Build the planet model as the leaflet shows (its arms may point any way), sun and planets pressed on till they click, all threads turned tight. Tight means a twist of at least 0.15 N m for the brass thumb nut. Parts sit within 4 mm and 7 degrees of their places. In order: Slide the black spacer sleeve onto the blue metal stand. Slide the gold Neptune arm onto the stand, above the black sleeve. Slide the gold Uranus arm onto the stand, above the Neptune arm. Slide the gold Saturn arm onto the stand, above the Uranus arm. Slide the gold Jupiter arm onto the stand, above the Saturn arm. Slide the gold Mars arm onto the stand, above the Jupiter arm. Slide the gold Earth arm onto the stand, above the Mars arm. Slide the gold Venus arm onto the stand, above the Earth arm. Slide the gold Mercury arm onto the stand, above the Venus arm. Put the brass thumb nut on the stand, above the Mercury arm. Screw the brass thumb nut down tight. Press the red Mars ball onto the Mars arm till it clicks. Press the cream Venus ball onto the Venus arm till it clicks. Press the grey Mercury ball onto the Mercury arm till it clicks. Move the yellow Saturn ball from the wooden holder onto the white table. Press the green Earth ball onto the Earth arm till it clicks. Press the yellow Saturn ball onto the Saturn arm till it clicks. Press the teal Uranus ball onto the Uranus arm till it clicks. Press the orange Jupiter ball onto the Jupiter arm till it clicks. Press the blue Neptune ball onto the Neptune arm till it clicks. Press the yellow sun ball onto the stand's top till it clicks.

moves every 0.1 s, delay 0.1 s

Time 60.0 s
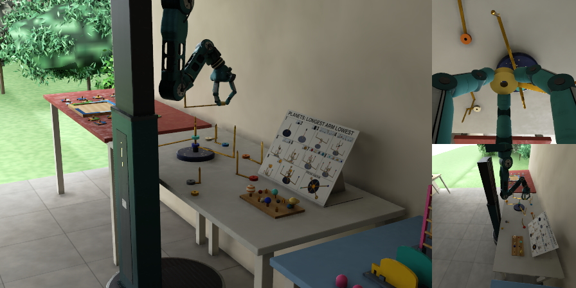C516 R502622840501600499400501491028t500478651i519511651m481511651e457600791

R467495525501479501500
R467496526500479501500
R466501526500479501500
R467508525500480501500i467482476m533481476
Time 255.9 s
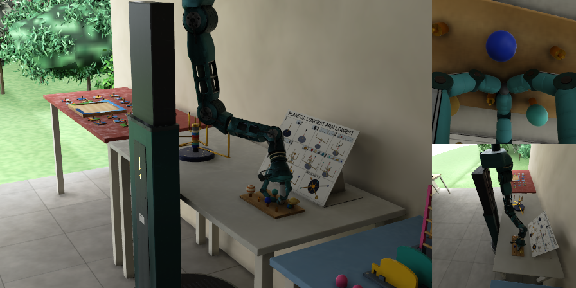C516 R555690713500600500481500598010t500486635i512507636m489506635e495616759

R500476505501499500500
R498468514501496500500
R496469528500493500500
R495475541500490501500
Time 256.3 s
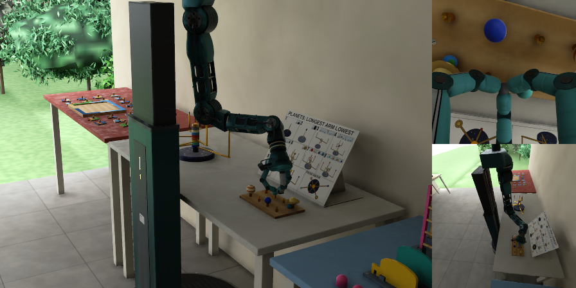C516 R555678719500600500476500597010t500486636i512507636m489506635e489617761

R494481550500488501500
R493485553500487500500
R493488553501486500500
R493489553501484501500
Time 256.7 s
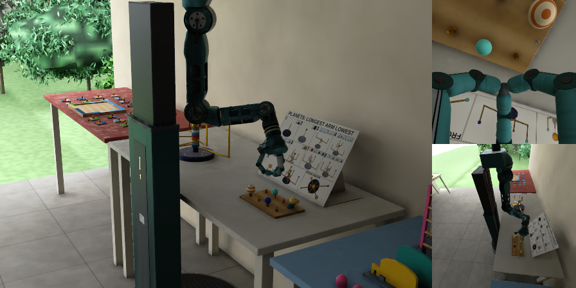C516 R552671741500600499458501591010t500486636i512507636m489506635e479616764

R493488553501483501500
R494488554501483500500
R494488554501482500500
R494488554501481500500
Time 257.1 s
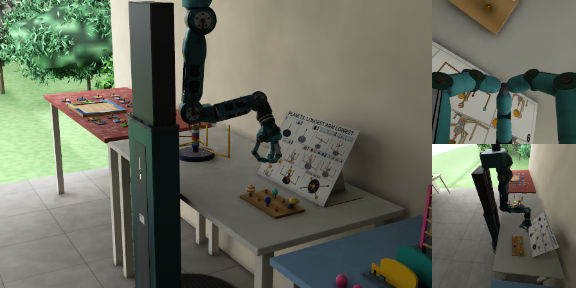C516 R550666764500600499436501577010t500486636i512507636m489506635e476616761

R493488554502481501500
R492488555502480501500
R491488554501479500500
R489488553501479500500
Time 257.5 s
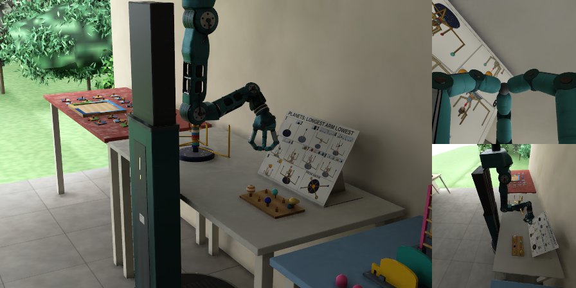C516 R547660787500600499417501556010t500486636i512507636m489506635e480616760

R487488553501480501500
R484487553501480501500
R482487552501479501500
R480488550501479500500
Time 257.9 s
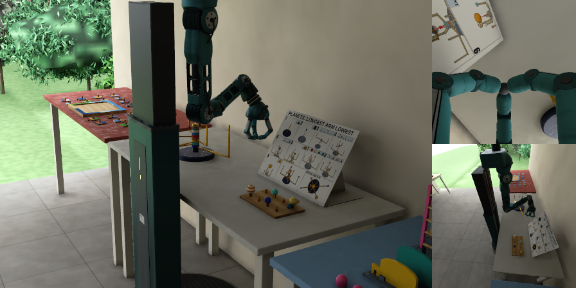C516 R541655809500600499404500528010t500486636i512507636m489506635e485617764

R477488549501479500500
R475487549500480501500
R474487549500480501500
R474488548501481501500
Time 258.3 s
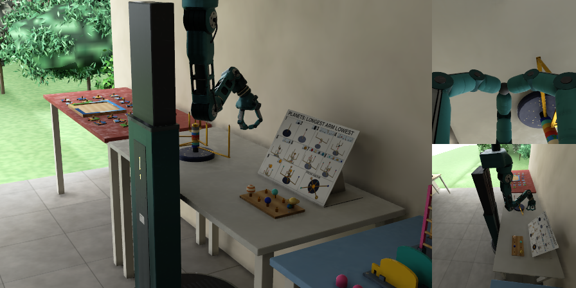C516 R531649830500600499400500499010t500486636i512507636m489506635e489616774

R473488547501482501500
R473487547501483500500
R473487547501483500500
R474487547501484501500i497497498m502498499
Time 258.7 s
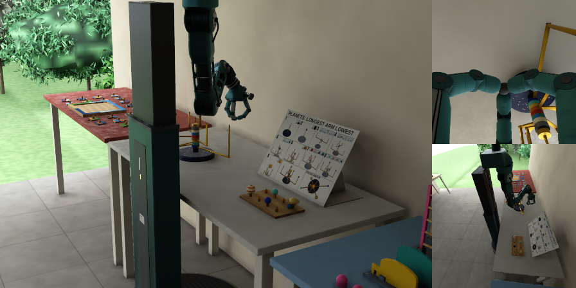C516 R521645848501600499403500476010t500486636i512507636m489506635e490614783

R474488547500485501500i497497498m502498499
R474488546500486500500i497497498m502498499
R474491544501488500500i497497498m502498498
R476496540501490501500i497497498m503498498
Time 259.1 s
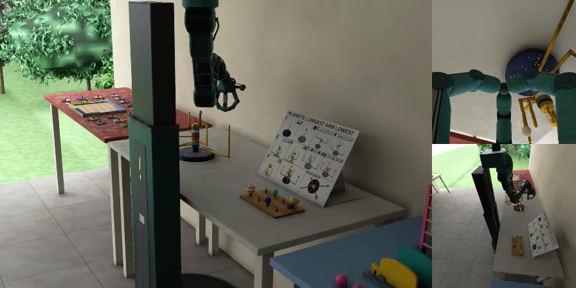C516 R508639870500600499412500453010t500486636i512507636m489507636e488607802

R482502532501493501500i497497498
R488508521501495500500i497497498m502498498
R494510510501497500500i497497498m502498498
Ri497497498m502498498
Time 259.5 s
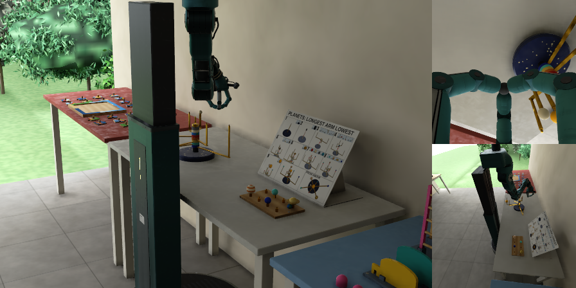C516 R503642880500600499416500446010t500486636i512507636m489507636e486604808

Ri497497498m502498499
Ri497497498m502498499
Ri497497498m502498499
Ri497497498m503497498 B496500495
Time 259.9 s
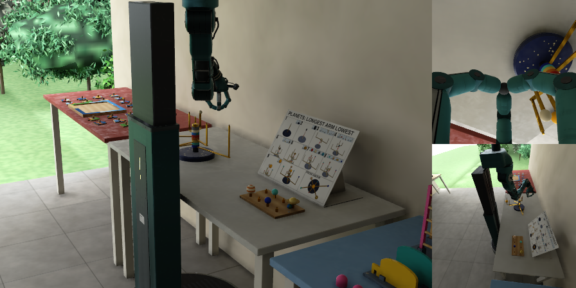C516 R503642880500600500416500446010t500486636i512507636m488507636e486604808

Ri498497498m503497498 B483500483
Ri498497498m503497498 B468501466
R497498497i497497498m502498498 B457502454
R496497496i497497498m502498498 B454502451
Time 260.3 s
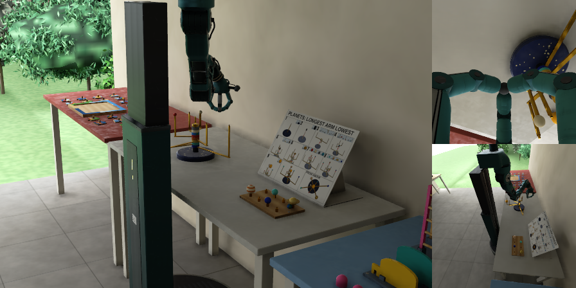C516 R504643874499600499412499452010t500486636i512507636m489506636e483604804

Ri497497498m502498498 B460501459
Ri497497498m502497498 B474501474
R504503504i497497498m502497499
Ri497497498m502497499
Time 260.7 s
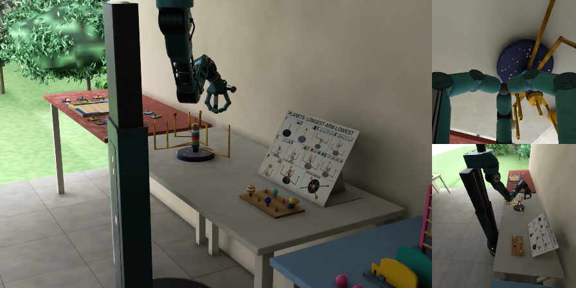C516 R501642862501600500408501461010t500486636i512507636m489507636e474604794

Ri497497498m502497499
R500500500i498497498m502497498
Ri498497498m502497498
Ri498497498m502497498
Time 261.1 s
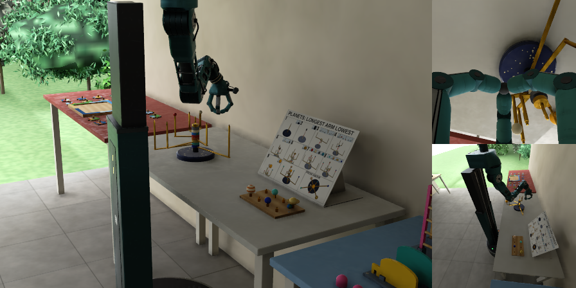C516 R503642863500600500408500461010t500486636i512507636m489507636e474604794

Ri498497498m502497498
Ri498497498m502497498
Ri498497498m502497498
Ri498496498m502497498
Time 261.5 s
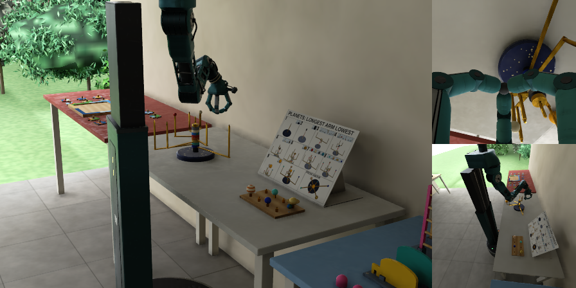C516 R503643863500600500408500461010t500486636i512507636m489506636e474604794

R499497499i498496498m502497498
R498490500i498496498m502497498
R494484501500499500500i498496498m502497498
R486481504500497500500i498496498m502497498
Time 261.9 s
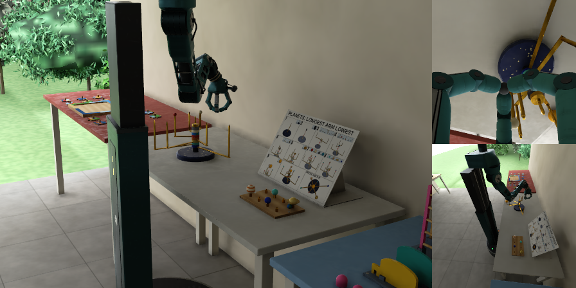C516 R501639863500600500408500461010t500486636i512507636m489506636e474604795

R476482506500496500500i498496498m502497498
R465484507500496500500i498496498m502497498
R461490507500496500500i498496498m502497498
R466497507500496500500i498496498m502497498
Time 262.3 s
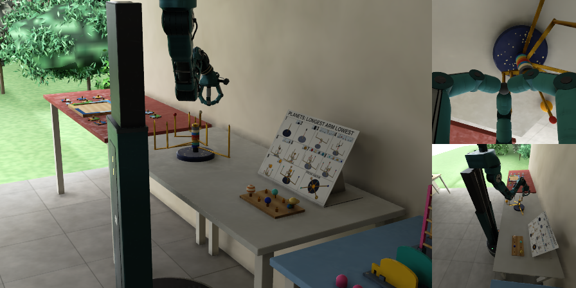C516 R488632866500600500411500455010t500486636i512507636m489506636e468602798

R475505505500497501500i498496498m502497498
R487511503500498501500i498496498m502497498
R497512500i498496498m502497498
R500507499i498496498m502497498
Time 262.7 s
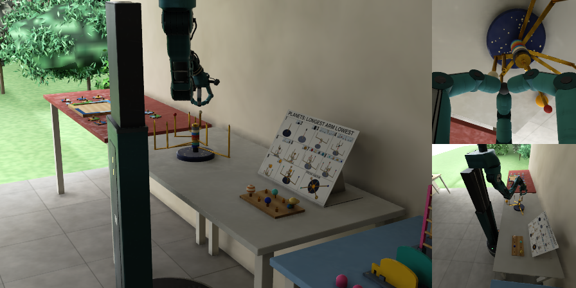C516 R481636868500600500412500452010t500486636i512507636m489506636e465602798

Ri498496498m502497498
Ri498496498m502497498
Ri498496498m502497498
R500503500i498496498m502497498
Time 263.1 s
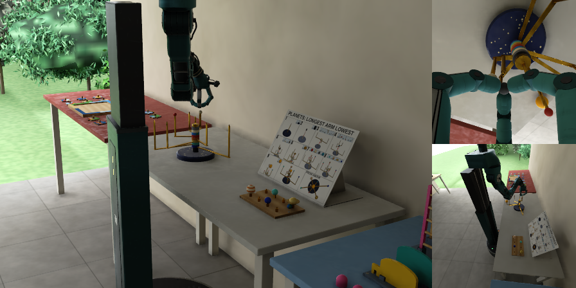C516 R481636868500600500412500452010t500486636i512507636m489506636e465603798

R499511500i498496498m502497498
R499516500i498496498m502497498
R499515500i498496498m502497498
R500511500500500499500i498496498m502497498
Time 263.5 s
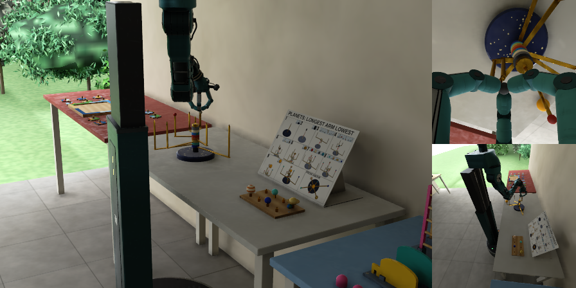C516 R481642868500600500412500452010t500486636i512507636m489506636e465603796

R500509500i498496498m502497498
R500507500500500500500i498496498m502497498
Ri498496498m502497498
Ri498496498m502497498
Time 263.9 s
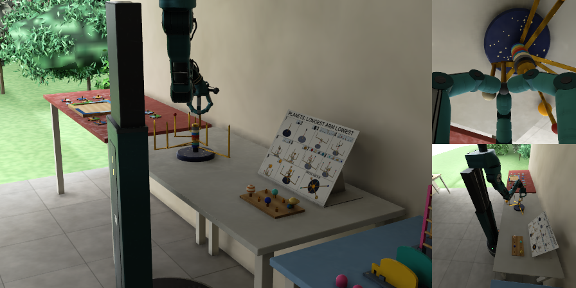C516 R481645868500600500412500452010t500486636i512507636m489506636e465604796

Ri498496498m502497498
Ri498496498m502497498
Ri499498499m501498499
Rt500501500i500499500m500499500
Rt500499500i501500500m499500500
Rt500498500i501501500m499501500
Rt500497500i502501500m498501500
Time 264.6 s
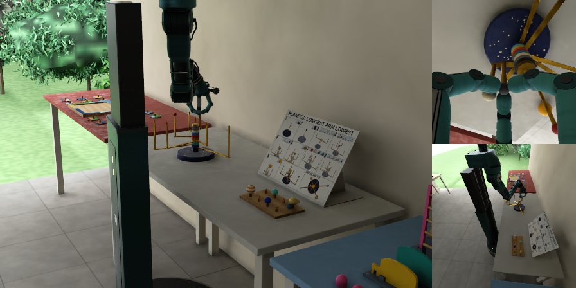C516 R481645868500600500412500452013t500485636i513507636m488507636e465604796

Rt500497500i503502500m497501500
Ri502501500
R500500500i502501500m498501500
R500497500t500499500m498501500
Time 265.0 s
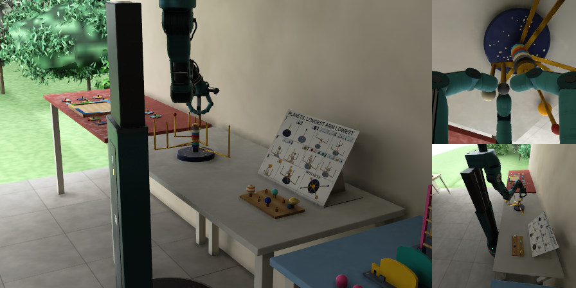C516 R481645868500600500412500452018t500482636i515509636m485508636e465604796

R501489500
R501485500
R501491500
hold
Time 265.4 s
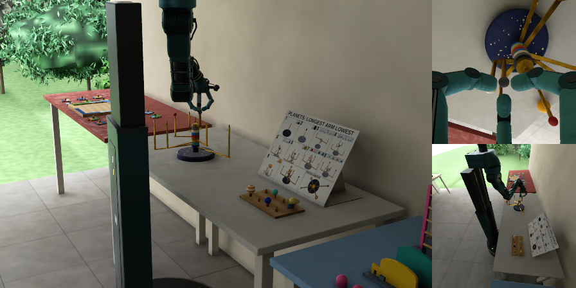C516 R481640868500600500412500452020t500482636i516509636m484509636e465603797

hold
Rt500502500i499499500m501499500
Rt500505500i496498500m504498500
hold
Rt500504500i496498500m504498500
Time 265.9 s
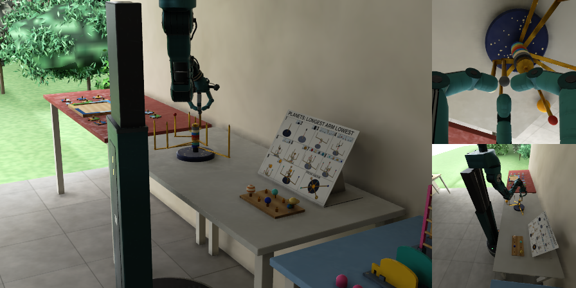C516 R481640868500600500412500452015t500485636i514508636m486508636e465603797

Rt500504500i496498500m504498500
Ri496498500m504498500
Rt500504500i496498500m504498500
Rt500504500i496498500m504498500
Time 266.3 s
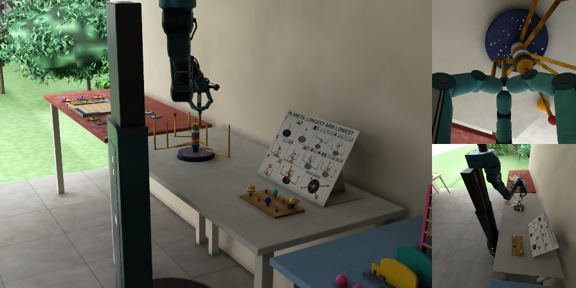C516 R481640868500600500412500452006t500489636i510506636m490506636e465603797

Rt500504500i496498500m504498500
Rt500504500i496498500m504498500
Rt500502499i497498498m503498498
R500502500t500503498i496498497m504498497
R500505500
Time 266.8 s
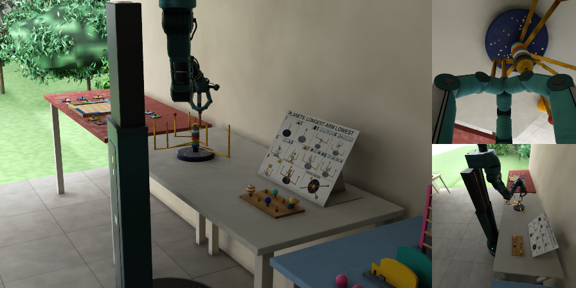C516 R481640868500600500412500452000t500492637i507504638m493504638e465603797

R500507500
R500507500t500505497i494496496m506496496
R500509499t500512492i485491487m515491487
R500511500t500518485i477487477m523487477
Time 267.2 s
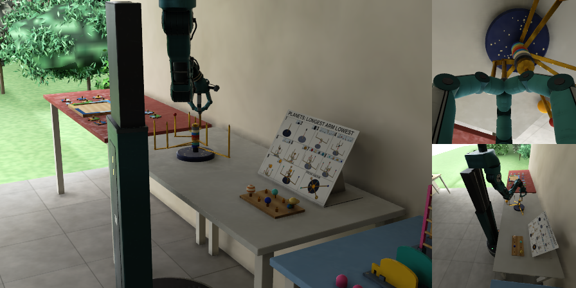C516 R481642868500600501412501452000t500492636i508504637m492504637e465603796

Rt500519484i476486475m525486474
R499509499m523487476
Ri477487477
hold
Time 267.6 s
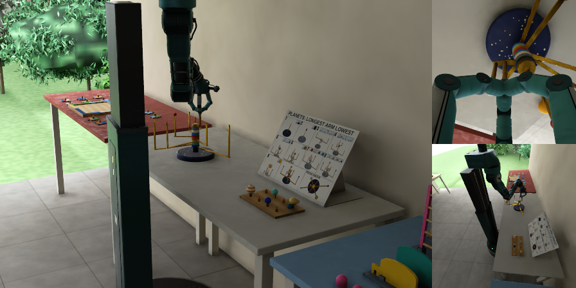C516 R481642868500600501412501452000t500494635i506503635m494504635e465603796

R499508499
R500498499t500511490i483490483m517490483
R500485500t500496498i500500495m501500495
R501469500500501500500t500482501i515509500m485509500
R503459495500503500500t500481503i518510502m482510502
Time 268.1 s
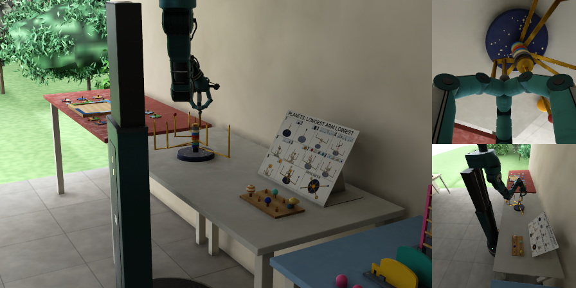C516 R481636868500600500412500453003t500489634i508505633m492505633e465602798

R509460483500504500500t500483504
R515466471499505500500t500492501
R521482461499507500500
R525498456499507500500t500499499
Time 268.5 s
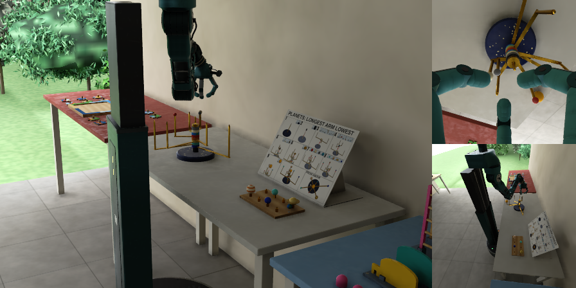C516 R487622857500600501409500460038t500472637i523513636m477514637e468603796

R526509453499508500500
R525513453499508500500
R525514453499509500500
R524514454499509500500
